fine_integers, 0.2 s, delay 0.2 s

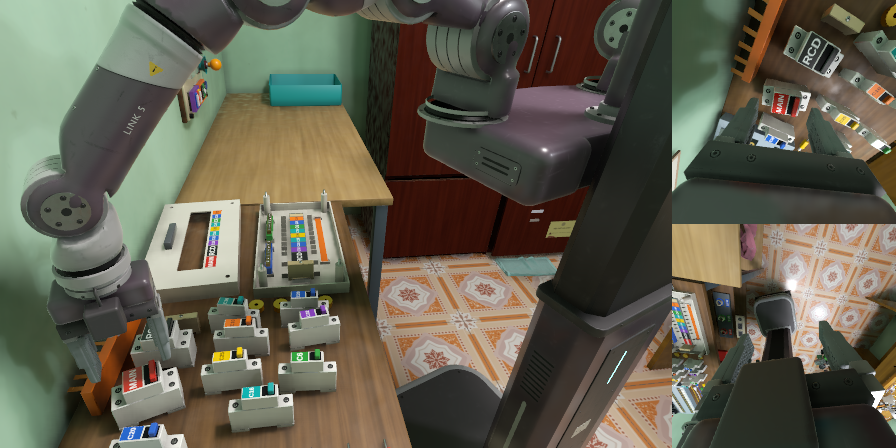R 387 -144 371, 0 0 -100, 0 -100 0, 94. L 35 697 106, 0 -1 -100, -4 -100 1, 68. Base. Camera -372 630 502, 75 -40 -52, -46 -89 2
38682,-14365,37074,31405,3,-13,9400,3494,69701,10612,31276,-609,23,6784,0,0,0

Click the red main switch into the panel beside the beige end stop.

38693,-14341,37072,31415,3,-9,9400,3302,69303,9581,31274,-612,22,6784,5,4,0
